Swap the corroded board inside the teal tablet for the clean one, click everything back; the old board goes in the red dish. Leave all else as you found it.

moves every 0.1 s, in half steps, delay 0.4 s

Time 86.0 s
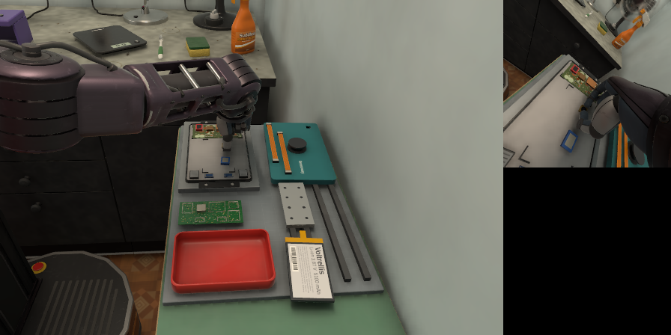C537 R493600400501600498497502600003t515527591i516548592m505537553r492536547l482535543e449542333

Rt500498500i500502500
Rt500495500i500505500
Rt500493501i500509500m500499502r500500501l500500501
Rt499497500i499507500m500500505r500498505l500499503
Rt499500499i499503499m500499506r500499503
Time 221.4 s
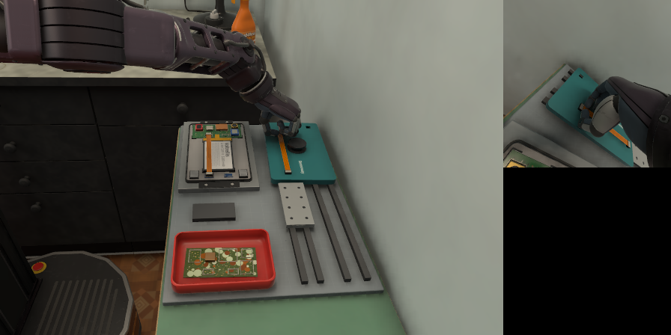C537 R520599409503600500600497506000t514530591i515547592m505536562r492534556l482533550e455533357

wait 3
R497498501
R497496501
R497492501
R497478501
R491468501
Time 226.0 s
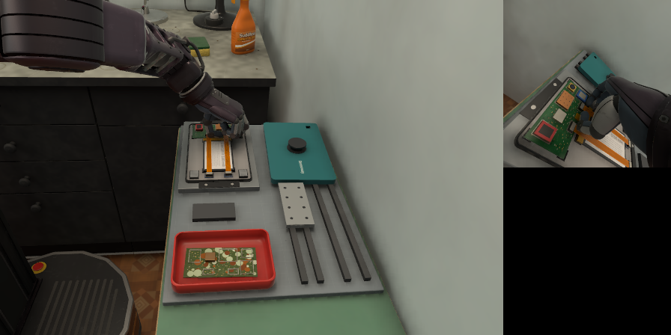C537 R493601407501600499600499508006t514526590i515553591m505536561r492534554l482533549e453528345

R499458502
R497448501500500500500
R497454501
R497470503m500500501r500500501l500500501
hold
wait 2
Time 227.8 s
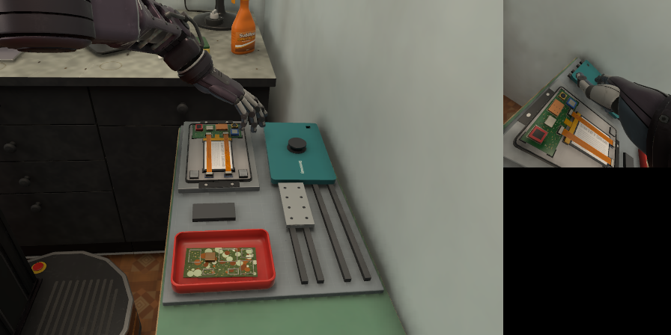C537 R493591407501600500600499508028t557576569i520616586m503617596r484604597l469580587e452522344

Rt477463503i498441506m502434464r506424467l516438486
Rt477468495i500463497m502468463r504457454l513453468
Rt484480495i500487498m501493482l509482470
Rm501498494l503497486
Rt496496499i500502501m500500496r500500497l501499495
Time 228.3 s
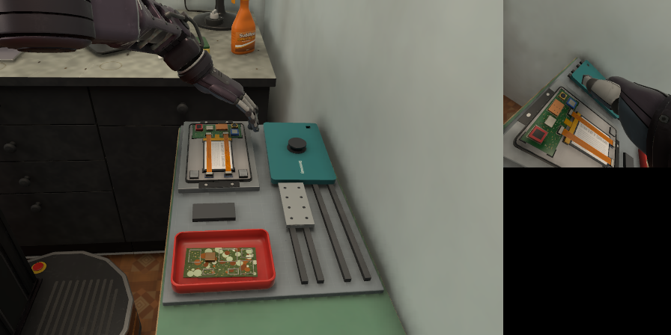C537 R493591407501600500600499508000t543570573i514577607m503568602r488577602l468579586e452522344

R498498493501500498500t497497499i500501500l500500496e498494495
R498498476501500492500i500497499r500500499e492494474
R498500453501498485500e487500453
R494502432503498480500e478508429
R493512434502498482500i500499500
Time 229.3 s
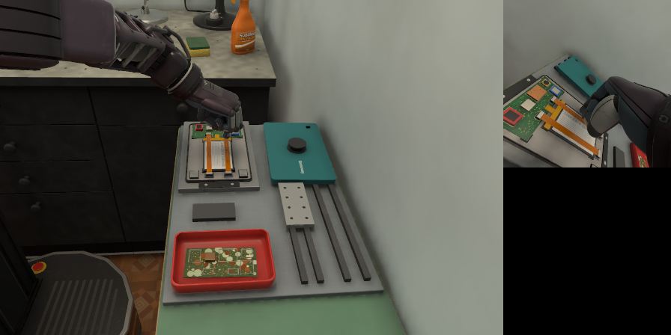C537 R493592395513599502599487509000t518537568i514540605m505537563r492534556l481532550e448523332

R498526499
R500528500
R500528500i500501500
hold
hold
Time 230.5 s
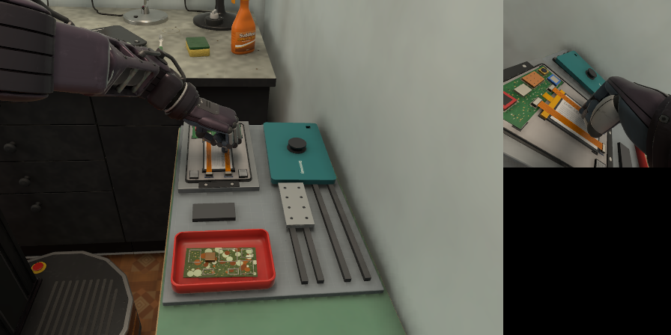C537 R493597393517599503598483510000t518536568i515538604m505537563r492534556l481532550e448528330

hold
Ri500501500
hold
R499500502
Ri500499500
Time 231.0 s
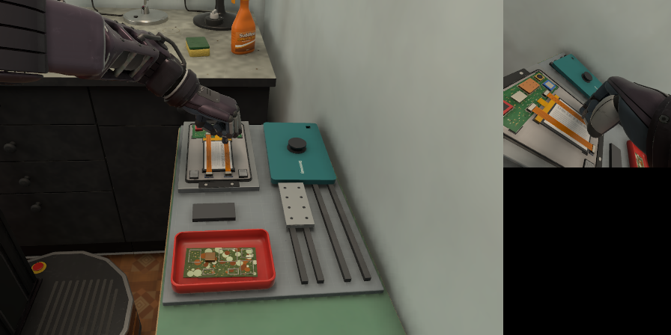C537 R493591392515599502598485510000t518537568i515540604m505537563r492534556l481532550e447523329

Ri499500500
Rt500501507i499507502m500500503
Rt498493525i500523504m499504519
Rt496473535i502539502m499519535l501500500
Rt496457528i505539499m501546537
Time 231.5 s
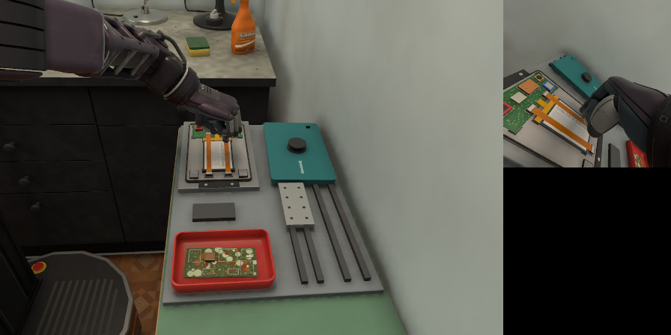C537 R493591392515599502598485510000t518537568i515541605m505537563r492534556l481532550e447523329

Rt497461512i503527496m503545523
Rt499475501i502516496m501534507
Rt499489498i502508498m500515500
hold
hold
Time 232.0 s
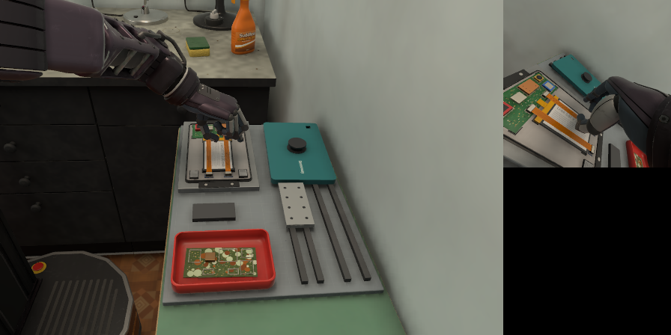C537 R493591392515599502598485510036t514515603i516573608m505554598r492534556l482532550e447523329

Rm500501500
hold
hold
hold
hold
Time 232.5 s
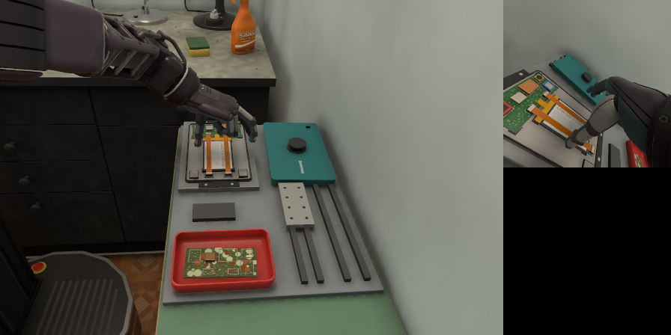C537 R493591392515599502598485510080t512489603i520589604m505589606r492534556l482532550e447523329

R500498500t500502501i500498501m500499500
R513498488t500517501i500485501m500488499
R530498470499502504500t500516501m500488500
R552500448497502508500t500510501i500489500m500488500e488494479
R568498433499500510500t501504500m500495500e486490478
R577496425499500510500t501503499i500498500m500495500
R580496422499500510500t500501498e491510482
R578498423499500510500t500495500i500497500m500497500e499520491
R573498426499500508500t500496500m500498500r500500499l500501499
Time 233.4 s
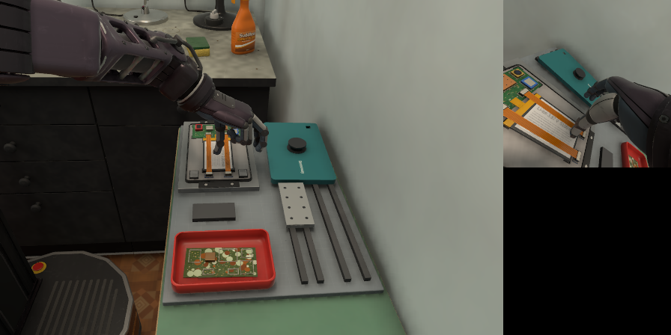C537 R500591385511599501599489509058t512504607i519574605m505576605r492534556l482532550e445523327

R553498444498500506500t500502500i501500500m500499500l500501500
R536498464499500504500i500501500
R519498483i500501500r500500499l501500500
R507498492l501500499
R501498498
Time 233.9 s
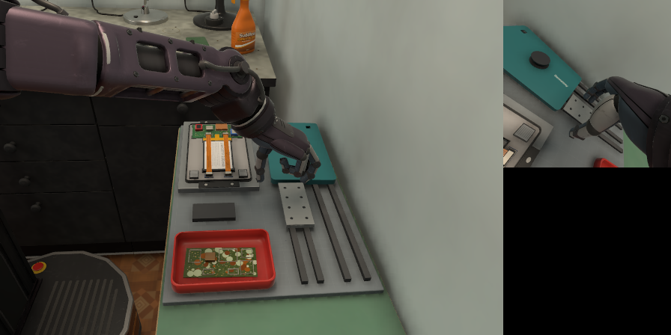C537 R518591367503600501600497509057t513502605i519571605m505572605r492534555l482533550e444524324

Rt500498500r500500501l500500501
Rt500500499i500499500m500499500r500500501l500500501
Rr500501500l500499500
Rt500501500r500500499l500500499
Ri500501500m500501500r500500501l500500501
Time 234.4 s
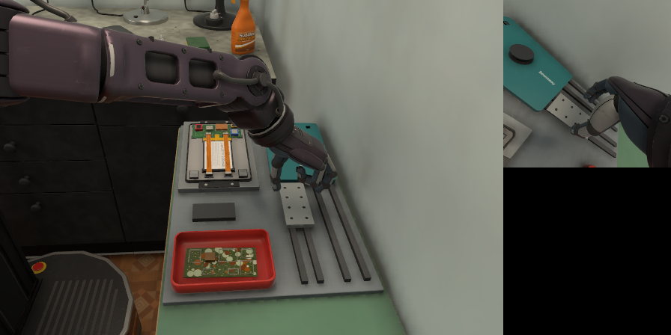C537 R523590362501600500600499509053t513506605i520572605m505572605r492534555l482533549e445526325

Ri500501500l500500501
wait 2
R499516502499502502500
R501534503499504502500
R501538504499504502500
R499530504
R497516501
hold
R497500501
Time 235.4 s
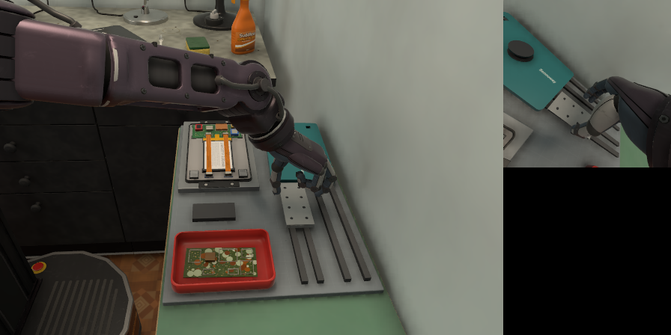C537 R524594362500600500600500508053t513507605i520572605m505572605r492534556l482533550e446528326

Rt500504500i500496500m500495500
hold
Rt500504500i500496500m500495500
Rt500504500i500495500m500495500
Rt500504500i500495500m500495500
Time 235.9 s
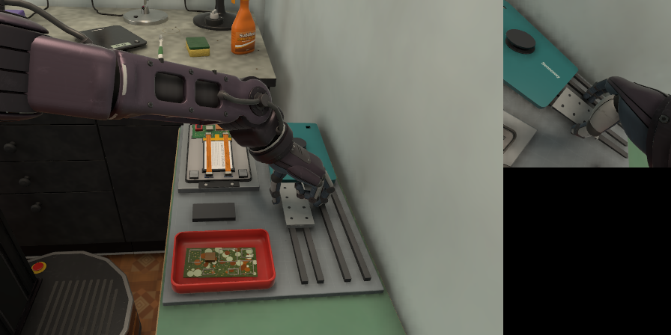C537 R524598362500600500600500507053t513507605i520572605m505572605r492534556l482533550e447530327

Rt500504500i500495500m500495500
Rt500499500i500495500m500500499
Rt500500499i500499500m500499500
Rt500508499i500497499m500496499r500500499l500500499
Rt500510499r500500498l500500498
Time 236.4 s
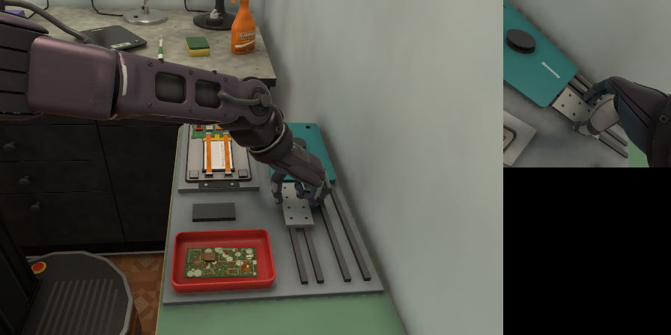C537 R524598362500600500600500507040t513512605i520565606m505564606r492534556l482533550e447530327

Ri500497499m500496499r500500497
Rt500507499i500496500m500496499l501500498
Rt500507499i500496500m500495499r500500498l501501498
Rt501508499r500501498
Rt501509498i500496499m500494499l500501498
Rt501511498r500501498
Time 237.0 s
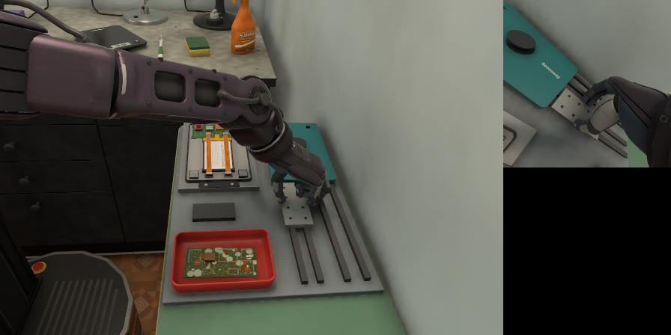C537 R524598362500600500600500507032t513517604i520561605m505561605r492534554l482533549e447530327

Rt501512497i499496499m500493498l500500498
Rt501513497i499495499r500501498
R499500502t501514497m499492498l500501498
R499498502t501516497i499494499r500501498
hold
R497496501
R497484503
R497466503
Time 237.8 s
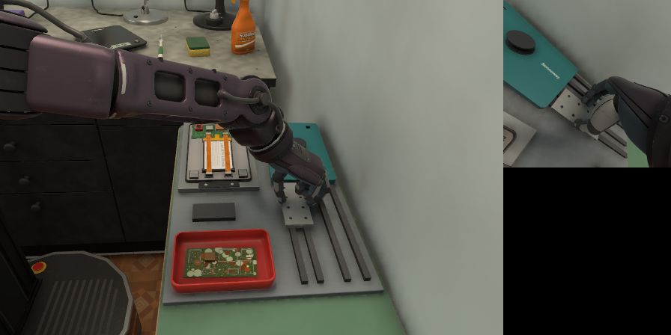C537 R524598362500600500600500507030t513517604i520559605m505561605r492535549l482534544e447530327

R488458517500488500500e494474494
R472466539500468500500e489476488
R458478559500450500500e491484488
R450490569500440500500
R446496574500434500500
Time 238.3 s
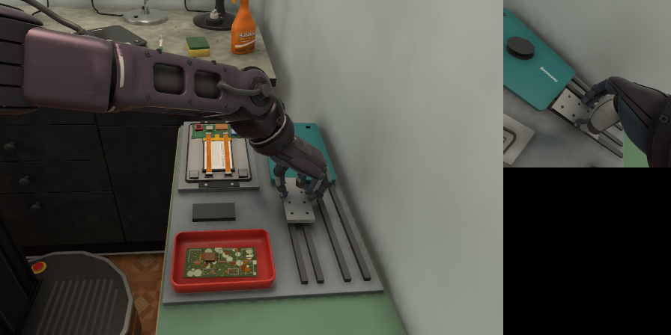C537 R524595362500600500600500507030t512517604i519559605m505561605r492536548l482535543e446529326

R446500576500434500500
R448498575500434500500
R446500576502434501500
R446500574502434501500
R446500574500434500500
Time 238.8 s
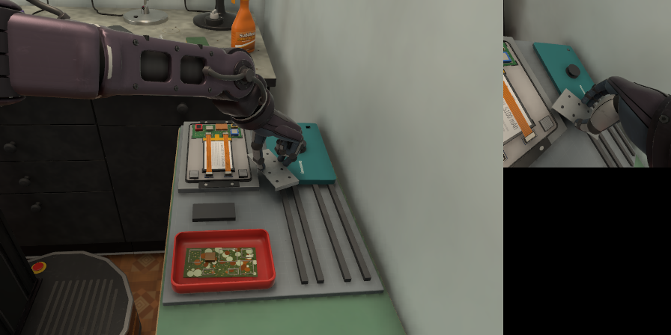C537 R513590378500600499585500552030t512517604i519559605m505561605r492536548l482535543e445526324

R446498574500434500500
R446498576500434500500e518520538
R448500575500436500500e521518548
R450500571500438500500e521518550
R459504558502450501500
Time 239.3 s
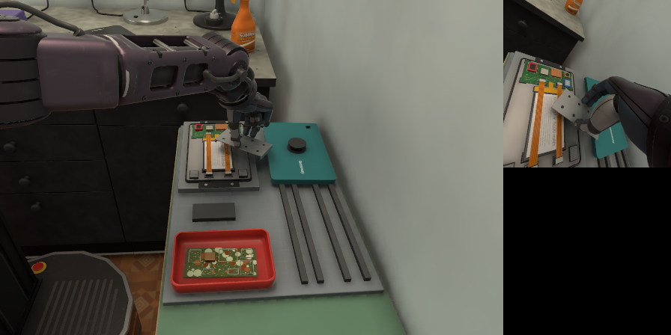C537 R501590394500600500549500587030t512517604i519559605m505561605r492536548l482535543e447532327

R472512537502468501500
R485516518500484500500
R494512506
R497506503
R497502501500500500500
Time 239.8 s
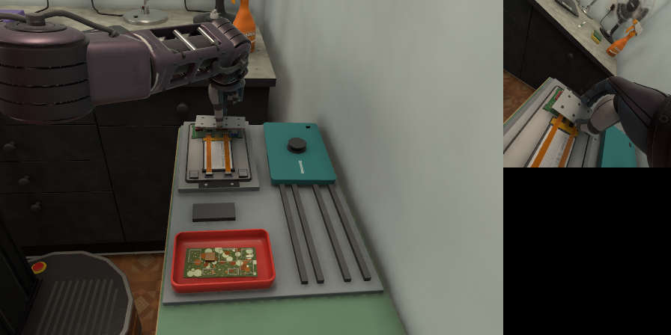C537 R488591413500600500495500600030t512517604i519559605m505561605r492536548l482535543e451537337

hold
R499498502
hold
hold
hold
R495508502501500498500
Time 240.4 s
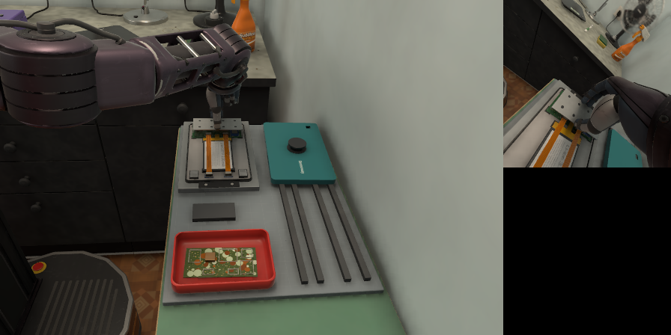C537 R487593414500600500491500600030t512517604i519559605m505561605r492536548l482535543e452539340

R492516504501500496500
R493522502
R497520501501500498500
R497522501
R497526501
R499528502
R500530500
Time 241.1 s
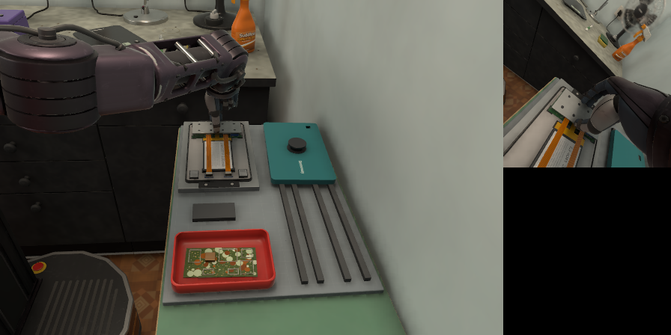C537 R487595414501600501491499600030t512517604i519559605m505561605r492536548l482535543e452541339

hold
hold
hold
R500518500
R500510500
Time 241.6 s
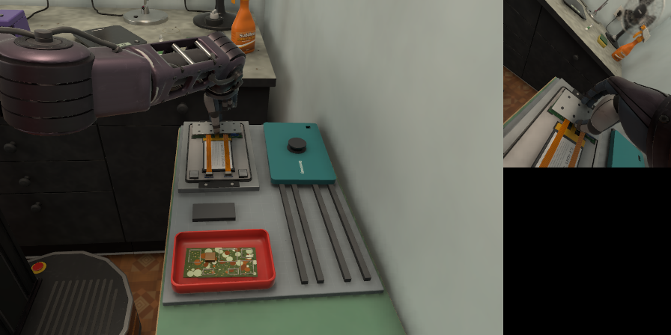C537 R487596414503600502491498600030t511516604i519558605m505560605r492536548l482535543e452541339

R500504500
R500500500r499500499l500500499
R499498502t502510498i500499500m500496499r499499501l500500501
R499496502t501499500i500507501m500505500r500500503l501498503
Rt501491500i500513500m500511500r500499504l501497505
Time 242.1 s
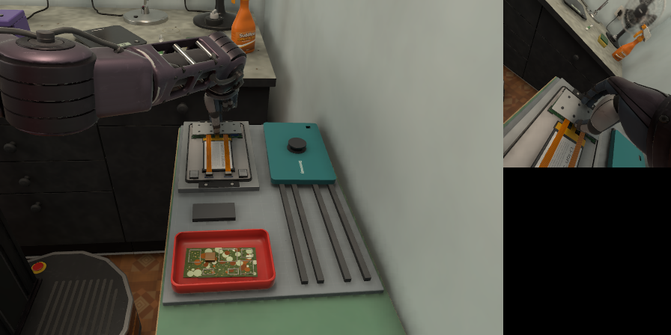C537 R487596414502600501491499600030t511517604i519558605m505560605r492536548l482535543e452541339

R497496501t501489500i501513500m500512500r500499506l500499505
R497496501m500507500l500500503
Ri500503500r500499503l500500502
Rt500499500
hold
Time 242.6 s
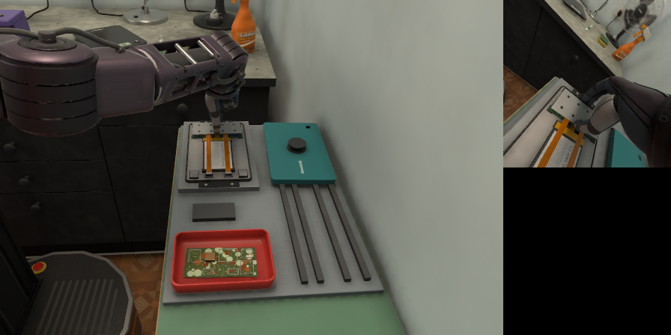C537 R487595414501600501491499600042t512513604i519567605m505568605r492535551l482533547e452541339

hold
R497480501e502482501
R502464501500504500500
R518462496500522500500
R534474488500542500500
R546488484500556500500
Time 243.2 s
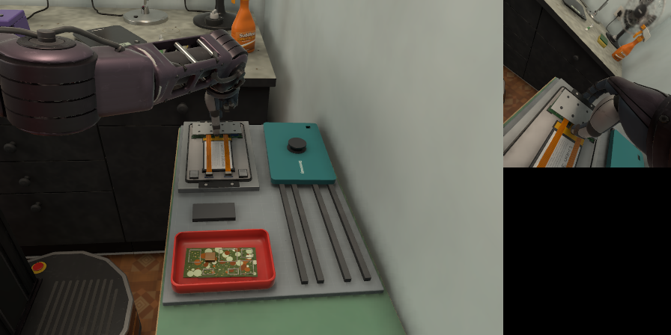C537 R487595414501600501491499600053t513507604i520572605m505572605r492534555l482532550e452541339

R553494482500562500500
R554498485500564500500e497464501
R554498485500564500500
R552498484500564500500
R553500482500566500500
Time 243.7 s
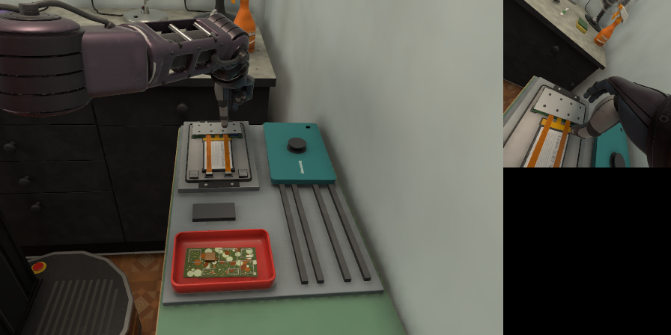C537 R493588412501600501515499599053t513507604i520572605m505572605r492534555l482532550e451534337

R555498481500566500500
R555498483500566500500e506474538
R555498483500566500500e508480545
R553498482500564500500e507486547
R550498484500562500500
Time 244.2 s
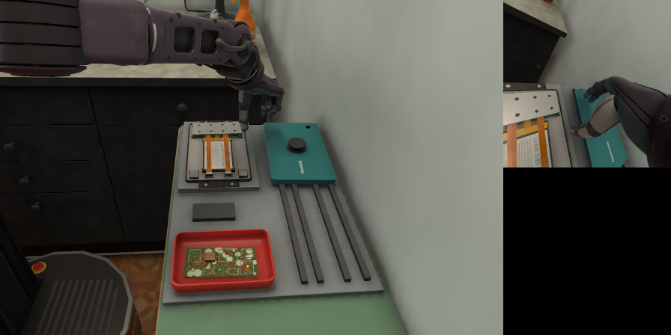C537 R509589407501600500570499572053t513507604i520572605m505572605r492534555l482532550e451526340

R548498485500558500500
R536500489500546500500
R524500493500530500500
R512500496498516499500
R504498499498508499500
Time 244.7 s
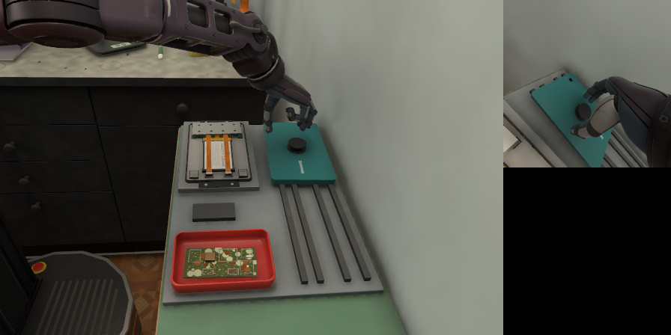C537 R523588402500600500597500525053t513507604i520572605m505572605r492534555l482532550e453522350

hold
hold
hold
hold
hold
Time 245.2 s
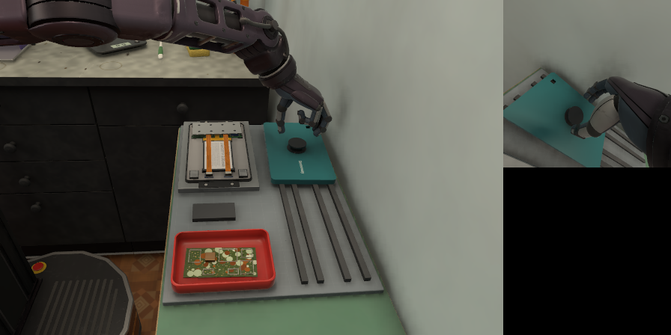C537 R527588400500600500600500505053t513507604i520572605m505572605r492534555l482532550e454524357

R499516502
R500532500e503532497
R500536500
R500526500
R497514501
hold
R497502501
hold
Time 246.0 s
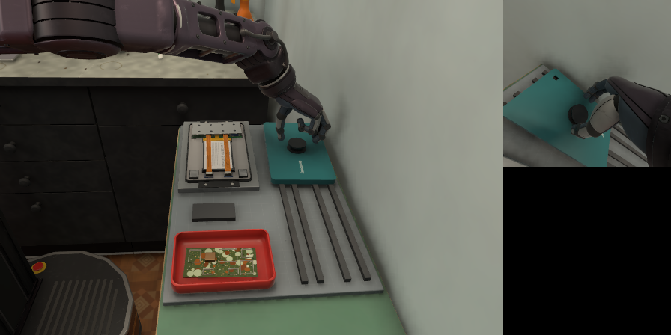C537 R528593400500600500600500505053t513507604i520572605m505572605r492534555l482532550e455529357

Rt500505500i500495500m500495500
hold
Rt500505500i500495500m500495500
Rt500504500i500495500m500495500
Rt500504500i500495500m500495500
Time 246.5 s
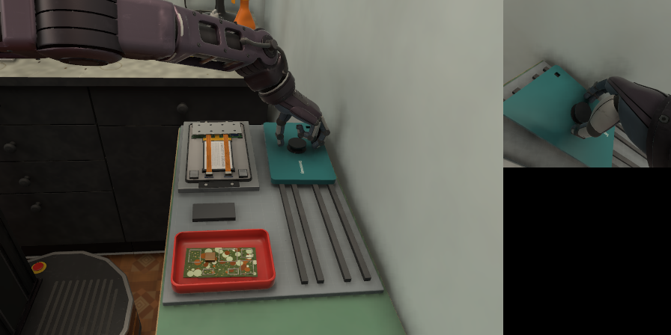C537 R528596400500600500600500505053t513507604i520572605m505572605r492534555l482532550e455530357

Rt500504500i500495500m500495500
Rt500504500i500495500m500495500
Rt500504500i500495500m500495500
Rt500504500i500495500m500495500
Rt500499500i500497500m501500500
